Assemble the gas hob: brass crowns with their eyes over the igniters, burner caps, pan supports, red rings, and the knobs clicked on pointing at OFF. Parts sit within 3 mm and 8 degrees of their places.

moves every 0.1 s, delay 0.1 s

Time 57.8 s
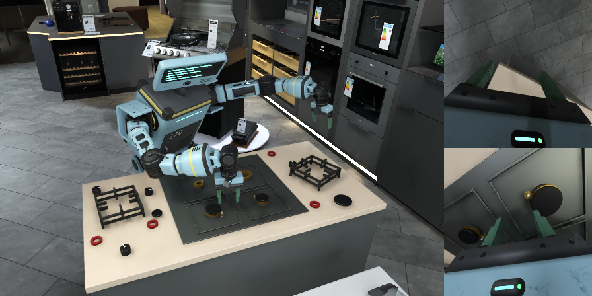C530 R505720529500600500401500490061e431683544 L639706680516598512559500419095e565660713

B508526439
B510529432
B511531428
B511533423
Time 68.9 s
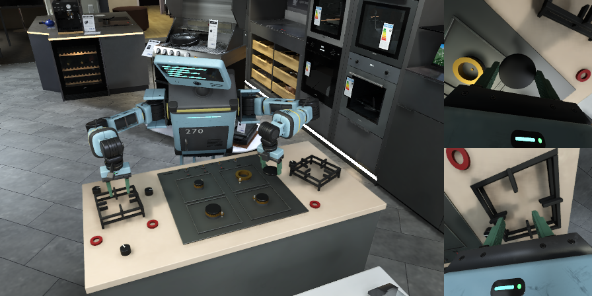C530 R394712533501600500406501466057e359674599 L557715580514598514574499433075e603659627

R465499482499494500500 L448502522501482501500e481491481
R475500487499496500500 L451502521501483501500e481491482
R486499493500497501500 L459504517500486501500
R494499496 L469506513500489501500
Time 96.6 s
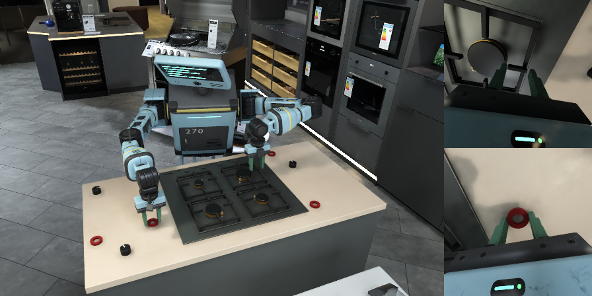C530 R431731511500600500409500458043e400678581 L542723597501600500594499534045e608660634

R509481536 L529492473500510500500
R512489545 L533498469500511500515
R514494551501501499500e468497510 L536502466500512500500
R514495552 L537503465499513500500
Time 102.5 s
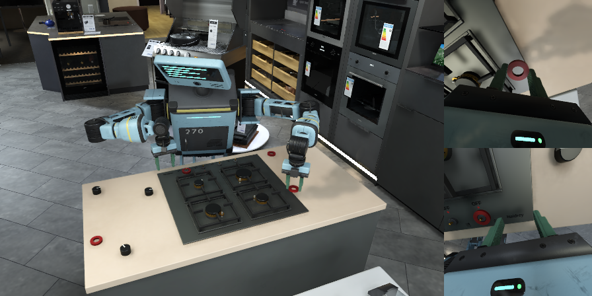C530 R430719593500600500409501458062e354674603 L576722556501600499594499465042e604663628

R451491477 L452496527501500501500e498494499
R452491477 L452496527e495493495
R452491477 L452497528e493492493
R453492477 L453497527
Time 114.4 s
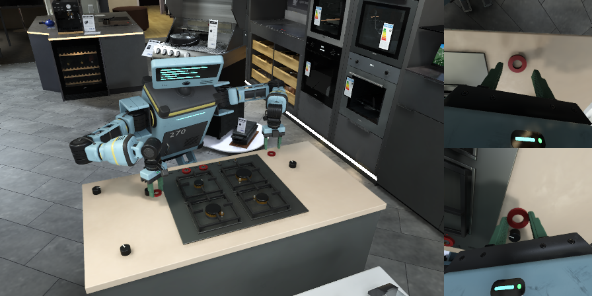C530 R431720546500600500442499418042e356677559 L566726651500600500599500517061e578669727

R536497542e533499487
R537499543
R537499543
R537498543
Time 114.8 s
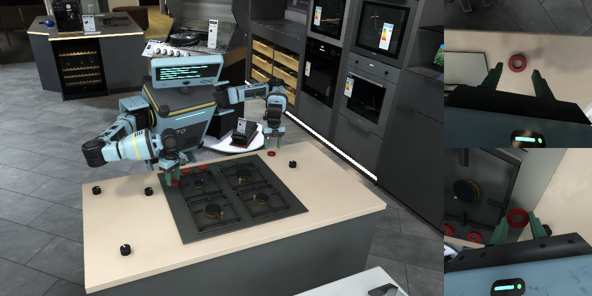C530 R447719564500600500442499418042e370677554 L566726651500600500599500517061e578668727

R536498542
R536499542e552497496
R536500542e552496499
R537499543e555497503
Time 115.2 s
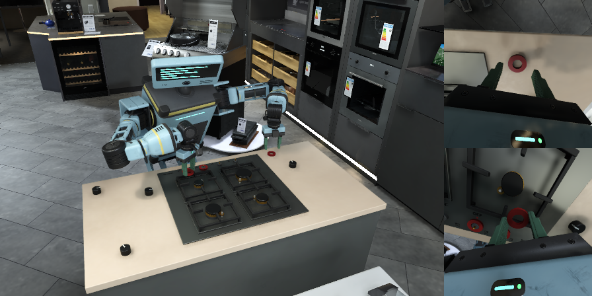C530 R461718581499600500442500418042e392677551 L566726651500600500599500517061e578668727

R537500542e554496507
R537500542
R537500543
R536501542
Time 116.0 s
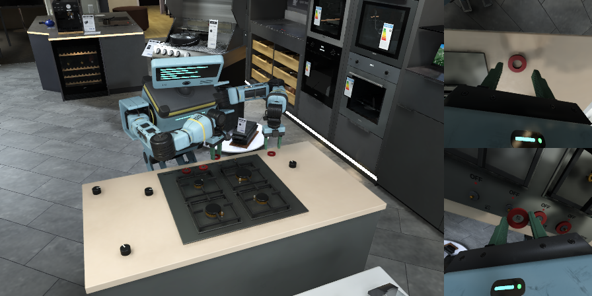C530 R492719617499600500442500418042e438674563 L566726651500600500599500517061e578668727

R506510507
R501508502
hold
R500501500
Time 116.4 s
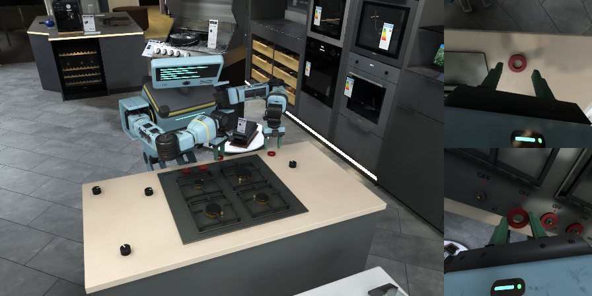C530 R496722621500600500442500418042e442676567 L566726651500600500599500517061e578668727

hold
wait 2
R501505498
R501511497
R501514498
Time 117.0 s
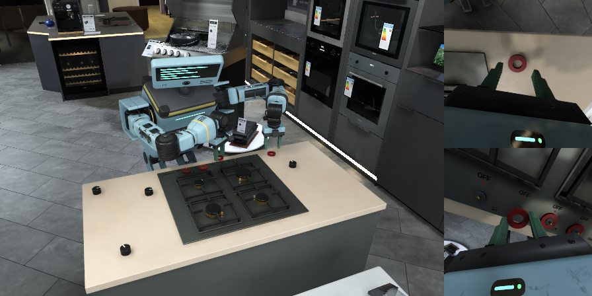C530 R496723621500600500442500418042e442677566 L566726651500600500599500517061e578668727

R501514499
R500514499
R500512500
R500509500
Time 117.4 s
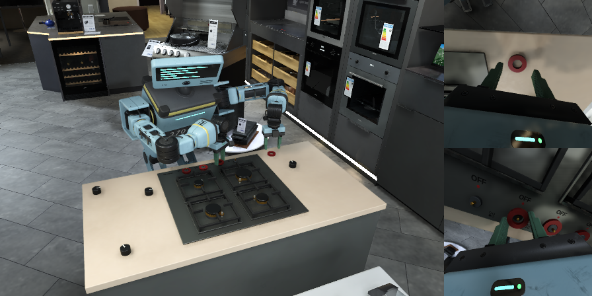C530 R496729620500600500442500418042e442680566 L566726651500600500599500517061e578668727

R500505500
hold
hold
L499504500
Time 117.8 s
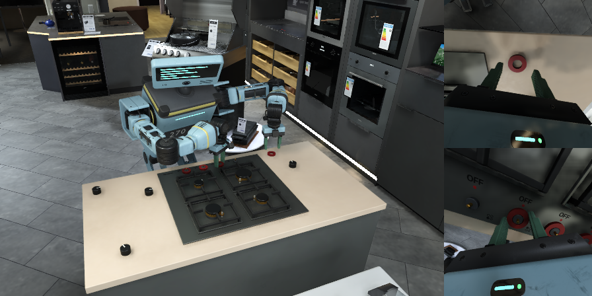C530 R496732620500600500442500418042e442682566 L566726651500600500599500517061e578668727

L499509500
L499515499
L499518499
L499514500
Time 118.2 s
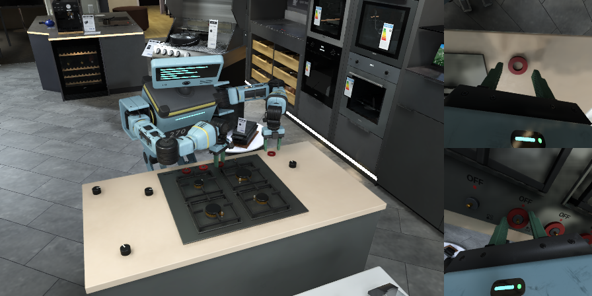C530 R496732620500600500442500418042e442682566 L566729651500600500599500517061e578669726

L500509500
L500505500
L500503500
hold
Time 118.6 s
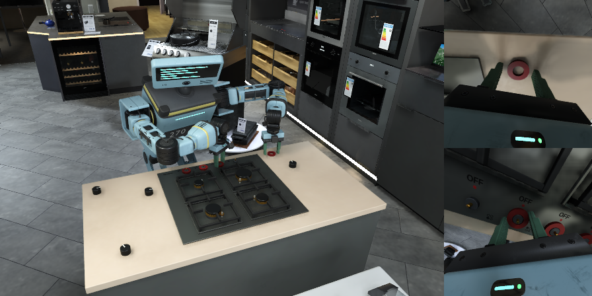C530 R496732620500600500442500418042e442682566 L566734651500600500599500517061e578670726

hold
R500501500500500500516 L500500500500500500469
hold
hold
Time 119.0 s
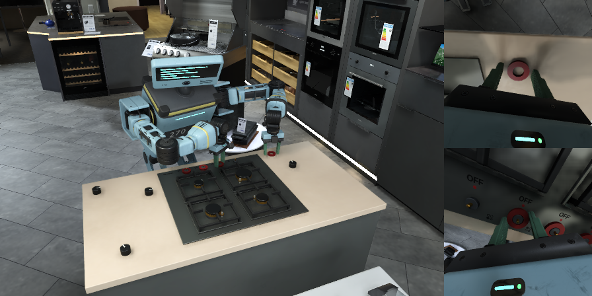C530 R496732620500600500442500418043e442682566 L566734651500600500599500517059e578670726

hold
hold
hold
R500493500 L500494500
R499485499 L498488499
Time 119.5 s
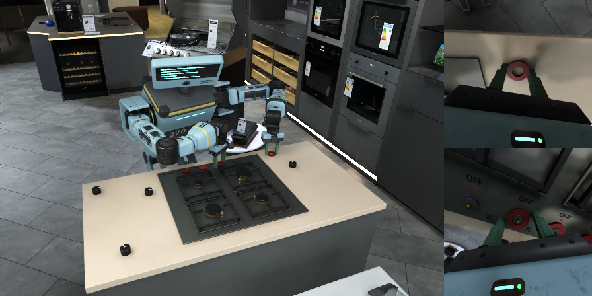C530 R496732620500600500442500418058e442682566 L566734651500600500599500517043e578670726

R493475493500498500500 L489481495
R486471485500496500495 L479479491
R475478473500494500500 L467482485
R466490464500491500500 L458488482501500501500
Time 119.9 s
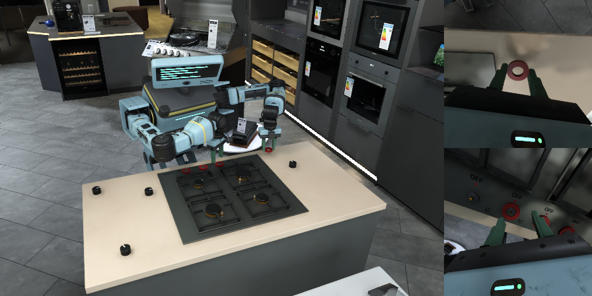C530 R493722617500600500445500417056e438677564 L561727649501600500599500517043e578668723

R462496460500490500500 L454491480e503486461
R460497461500490500500 L454492479e501484458
R458498463500490501500 L454492480e498485455
R457499465500489501500 L453493480e495486452
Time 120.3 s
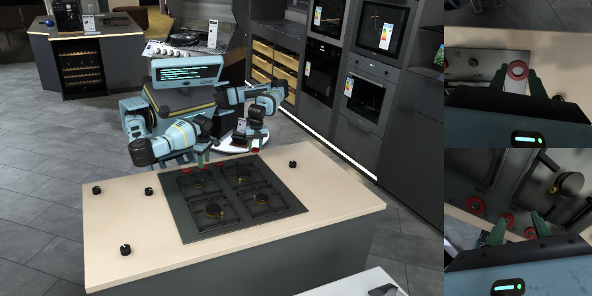C530 R475719599500600500459500409053e417676554 L540722639500600501599500517043e580662707

R456499466500489500500 L455495480e492488452
R455499467500489500500 L458497482e490488456
R454500470500489501500 L466500486
R453499472500489501500 L476503490
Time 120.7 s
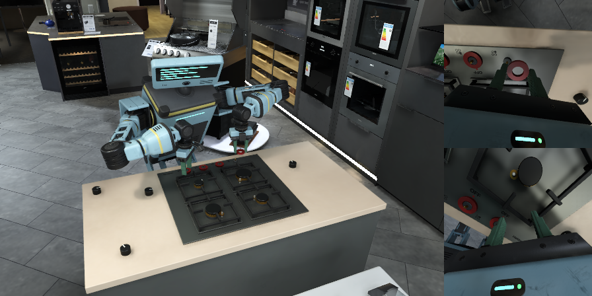C530 R456719584500600500475500403053e391677551 L522720631501600501599499517043e576657686

R452500475500489500500e436499513 L487507495
R450500477500489500500e436498519 L496509498
R448500479500489501500e438498524 L500506500
R448501481500489501500e441496530 L500502500
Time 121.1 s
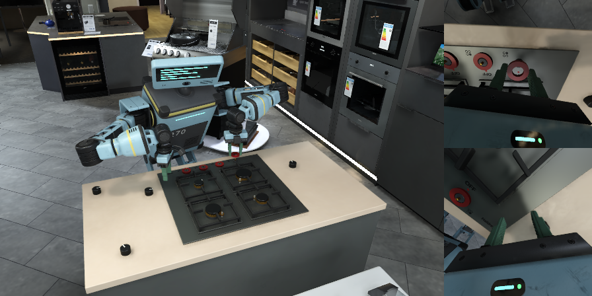C530 R434719573500600500491500400053e363677556 L517723629500600501598500517043e574657678

R448502483500489500500
R446502484500489500500
R446503488500489500500
R445502490500489500500
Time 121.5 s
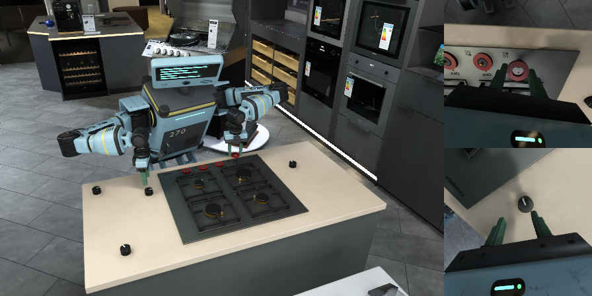C530 R411720566500600500507500400053e338675571 L517723629500600500598500517043e574657678

R445502493500489501500
R445502494500489501500e465494553
R445503497500489500500e471495555
R445504499500490500500e476496555
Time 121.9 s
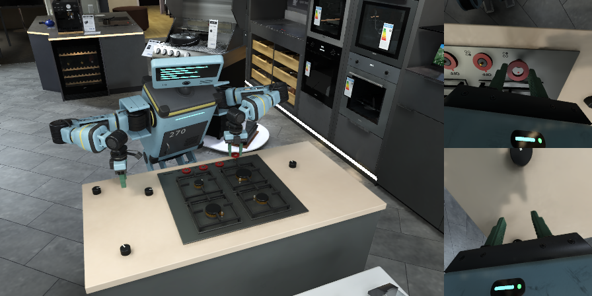C530 R387721563500600500523500403053e320672594 L517723629500600500598500517043e574657678

R445504500500490501500e482494552 L500500500
R448504501500490500500e488496547
R458503501500492500500e492498537
R469502501500494501500e496498524
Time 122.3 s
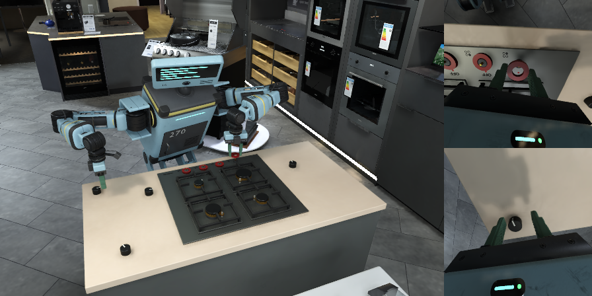C530 R364722563501600500537500407053e312670617 L517723629500600500598500517043e574657678

R482501501500496501500e497500515
R491501500
hold
R499500500
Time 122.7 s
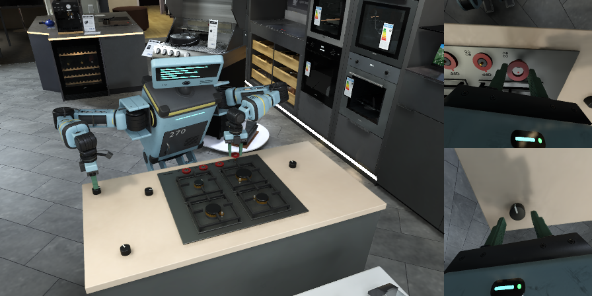C530 R357723564500600500541500409053e310670624 L517723629500600500598500517043e574657678

hold
hold
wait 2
L501506500
L502512501
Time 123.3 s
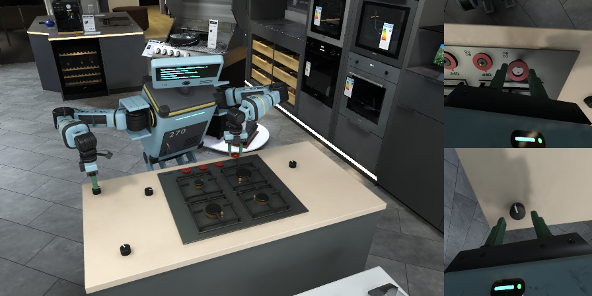C530 R357723564500600500541500409053e310670624 L517724629500600500599500517043e574657678

L502515501
L501514501
L500513500
L500512500
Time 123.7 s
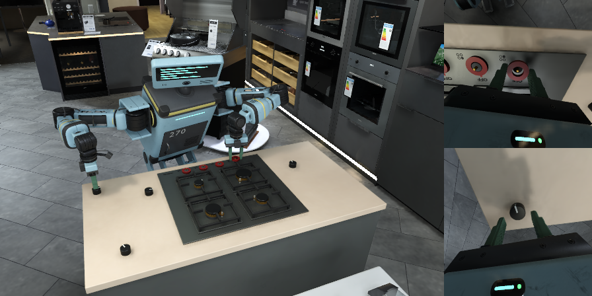C530 R357723564500600500541500409053e310670624 L517730629500600501598500517043e575660678

L500509500
L500505500
hold
hold
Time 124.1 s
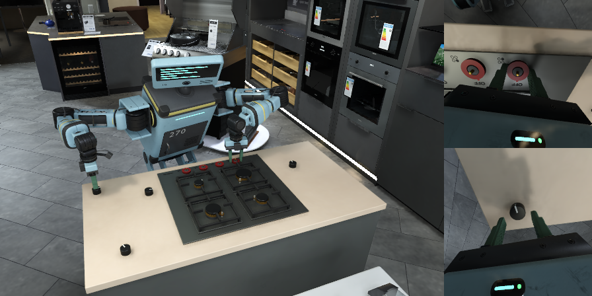C530 R357723564500600500541500409053e310670624 L517733629501600500598499517043e575663677

R500505500
R500510501
R500514501
R500517500
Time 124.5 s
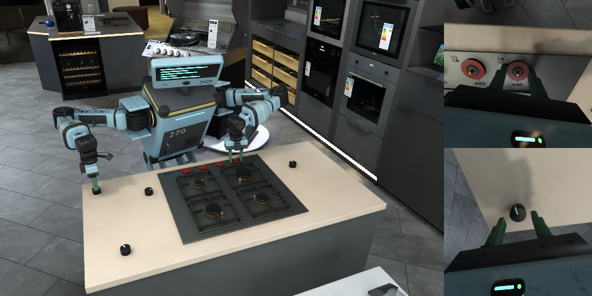C530 R357726564500600500541500409053e310670624 L517733629501600501598499517043e575663677

R500515500
R500510500
R500506500
hold
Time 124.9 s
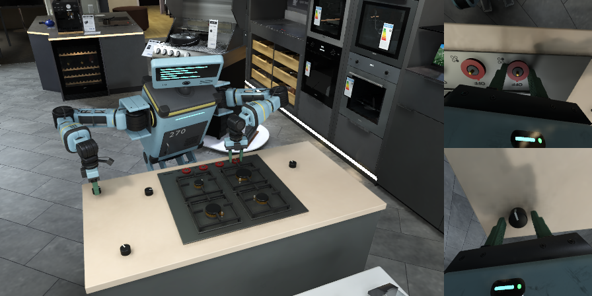C530 R357731564500600500541500409053e310669624 L517733629501600500598499517043e575663677

hold
R501500500500500500469 L500501500500500501516
hold
R500500500
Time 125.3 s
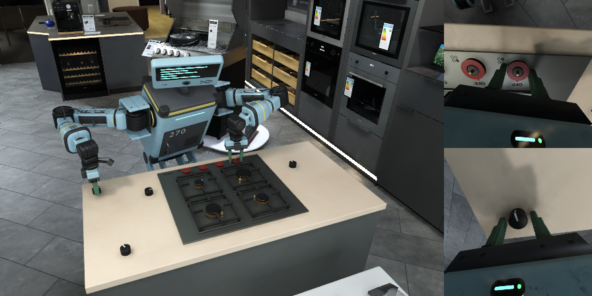C530 R357732564500600500541500409043e310669624 L517733629500600501598500517053e575663677

hold
hold
hold
R501494500500501500500 L500494500
R504487500500502500500e500502499 L503487499
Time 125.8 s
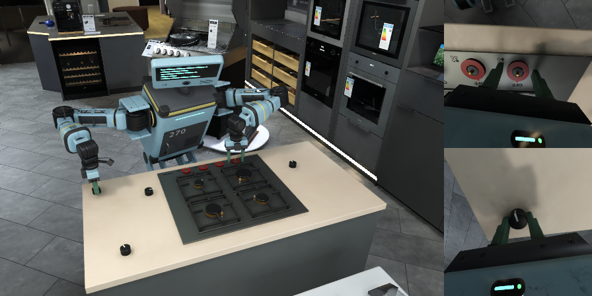C530 R357732564500600500541500409036e310669624 L517733629500600501598500517059e575663678

R515482498500505500500e501504489 L515481498
R528480497500509500500e503503477 L529480497500500500494
R541485496500513500500e507502464 L543486495
R551491495500517500500e512504452 L552493494
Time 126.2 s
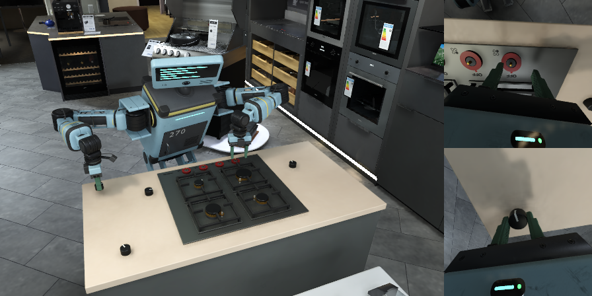C530 R363725563500600500534500406036e311670619 L523726629500600500598500517058e576660683

R553494496500518500500 L554497494500500499500
R553494499500519500500 L554497493
R553495502500519500500 L554499493
R551495504500519500500 L553499493
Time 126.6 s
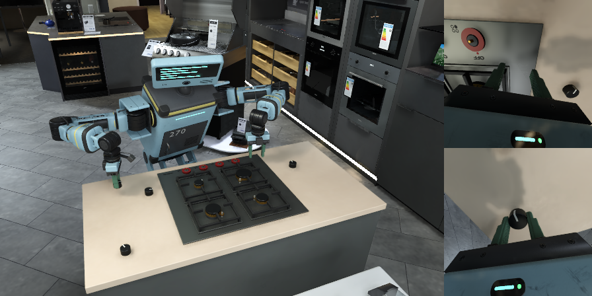C530 R386721562500600500508500400035e318672597 L546724626500600500599500517053e579662695

R550496506500519499500 L554499494e501502509
R549496509500519499500 L554500494e500499504
R548496512500519500500 L553500494
R547496513500519500500 L550501494
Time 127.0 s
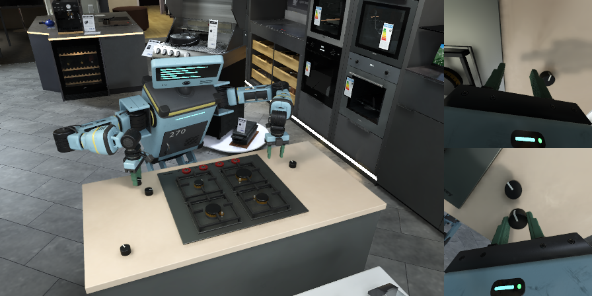C530 R408720565500600500480500402035e332675577 L570723623499600500599501517053e579663699

R546496515500519500500e546500465 L541502495
R546497519500519500500 L530501496
R544497521500519500500 L517501497
R543498523500519500500 L508500498
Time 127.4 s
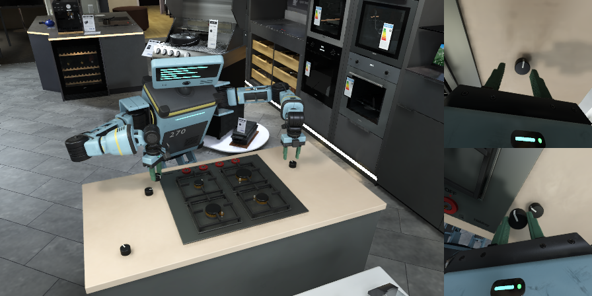C530 R428718571500600500454500411035e353676561 L588724621499600500599501517053e580664697

R542498526500519500500
R541498528500519499500
R540499531500519499500e556495490
R539499533500519500500e559493494
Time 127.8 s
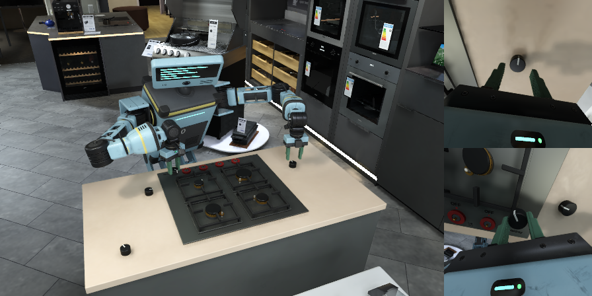C530 R444717581499600500434500425035e377676552 L590724621500600500599500517053e579664697

R538499536500519500500e559492498
R537499537500519500500e559493503
R535499538500519499500
R532501538500517499500
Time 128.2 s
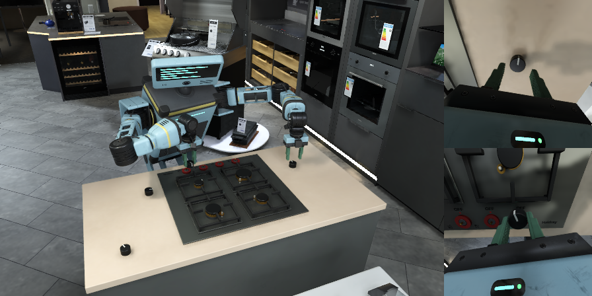C530 R463716598499600500414499450035e403673551 L590724621500600500599500517053e579664697

R526503532500514500500
R519505523500511500500
R510508513
R504509505501502499500
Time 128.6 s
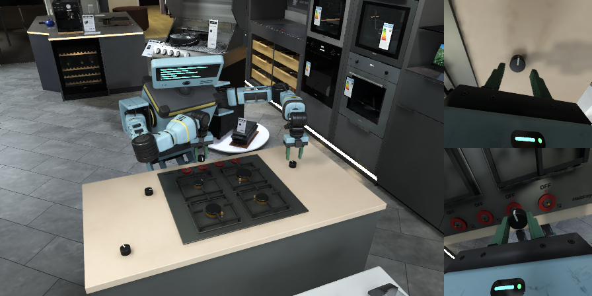C530 R474718611499600500405499469035e423672556 L590724621500600500599500517053e579664697

R501506501
R500503500
hold
hold
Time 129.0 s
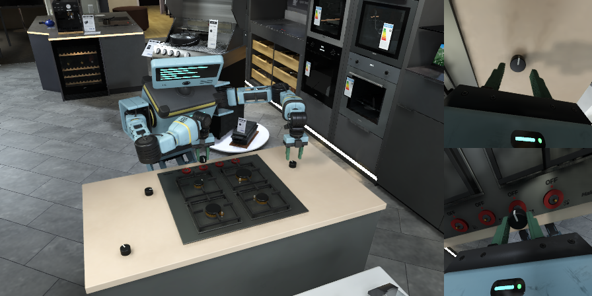C530 R476720613500600501404500471035e424674556 L589724621500600500599500517053e579664697

hold
R500504499500503500500
R500508499500505500500
R500512499500505500500
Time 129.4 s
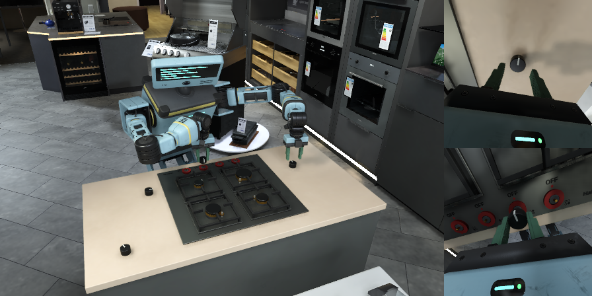C530 R476722613500600500404500474035e424674556 L590724621500600500599500517053e579664697

R500513500500504500500
R500513500
R500511500
R500507500
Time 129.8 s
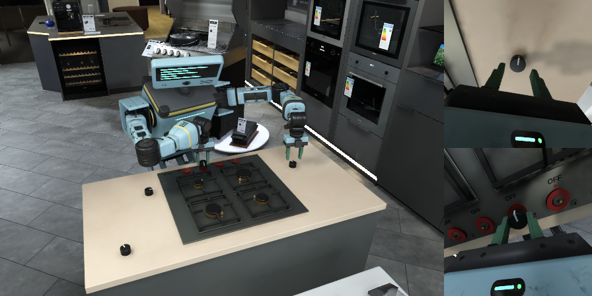C530 R476727612500600500402500478035e423677556 L590724621500600500599500517053e579664697

R500504500
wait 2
R499506500
R499509500
R499513500
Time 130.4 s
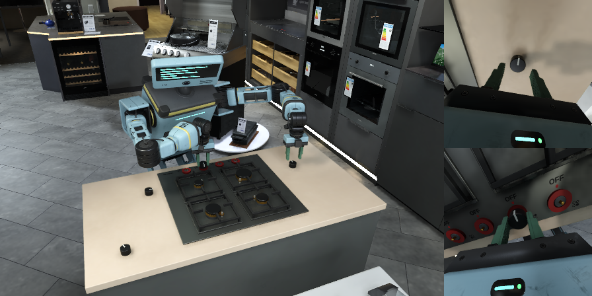C530 R476728612501600500402501478035e423679556 L589724621500600500599500517053e579664697

R499516500
R499517500
R499517500
hold
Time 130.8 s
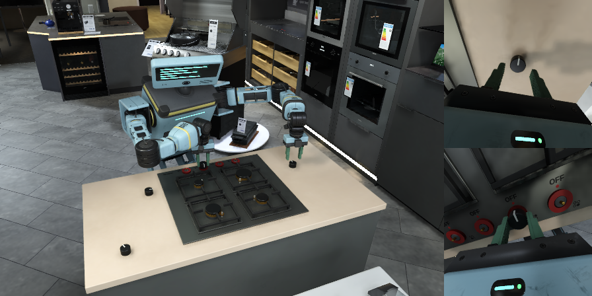C530 R476728612501600500402501479035e423679556 L589724621500600500599500517053e579664697

R499515500
R499510500
R499506500
R499505500
R499505500500499501500 L500500500
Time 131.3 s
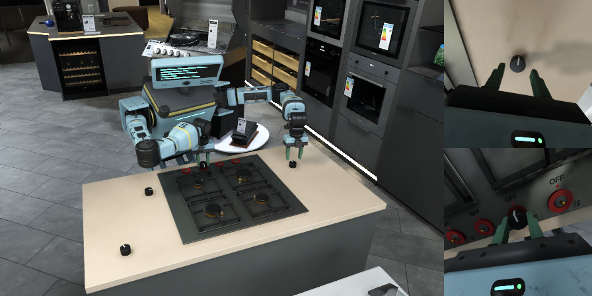C530 R476729612501600500402501479035e423679556 L589724621500600500599500517053e579664697

hold
hold
R499502500
R499500500
R499499500
R499498500
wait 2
L500504500500501500500
L499510500
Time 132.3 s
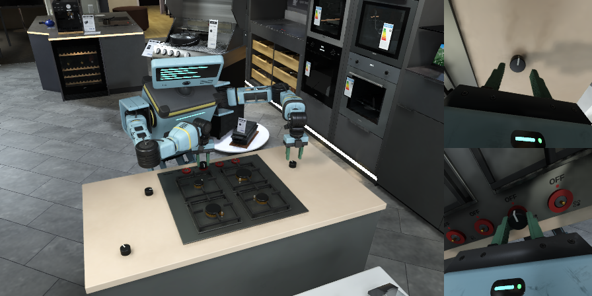C530 R476729612501600500402501479035e423679556 L590724621500600500599500517053e579664697

L499515500500501500500
L499518500
L500516501
L500510500
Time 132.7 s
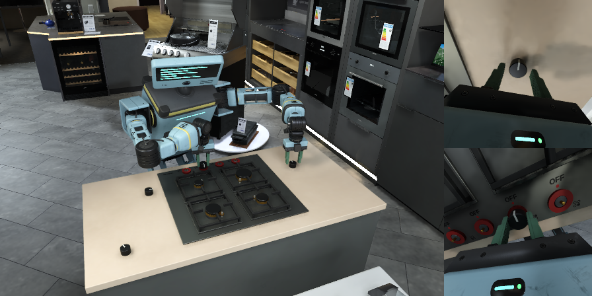C530 R476729612501600500402501479035e423679556 L589730621500600500599500516053e580667696

L500505500
L500503500
hold
hold
